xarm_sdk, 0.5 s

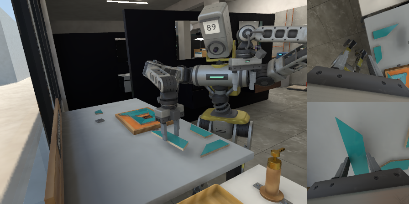R 536 -62 67, 0 0 -100, -93 37 0, 50. L 300 161 225, 0 0 -100, 52 -85 0, 55. Base. Camera 1110 275 386, -79 -56 -25, -56 82 -8
right.set_servo_cartesian([536.4, -62.2, 67.2, -179.8, -0.1, -111.7])
right.set_gripper_position(383)
left.set_servo_cartesian([299.7, 160.8, 225.3, 180.0, 0.2, 31.3])
left.set_gripper_position(426)
base.move(0.0, 0.0, 0.0)

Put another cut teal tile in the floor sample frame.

right.set_servo_cartesian([458.5, -157.8, 71.3, -180.1, -0.1, -75.1])
right.set_gripper_position(312)
left.set_servo_cartesian([299.5, 160.6, 225.4, 180.0, 0.1, 31.3])
